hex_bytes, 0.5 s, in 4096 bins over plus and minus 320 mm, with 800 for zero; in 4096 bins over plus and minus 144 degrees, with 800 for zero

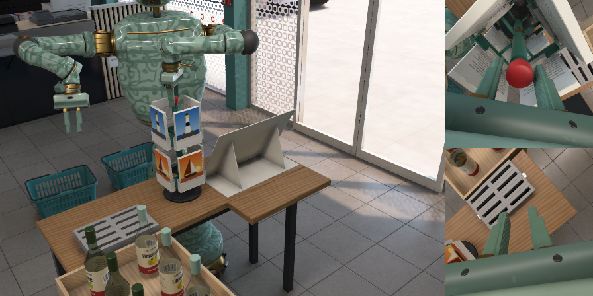R -532 627 1395, 6 88 -47, -99 -1 -13, 26. L -201 605 1579, -1 100 -1, -25 -1 -97, 42. Base. Camera 1772, -2 46 89, 100 3 0

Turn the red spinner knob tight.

800800800800800800C438018058028008007FCBFC800800800
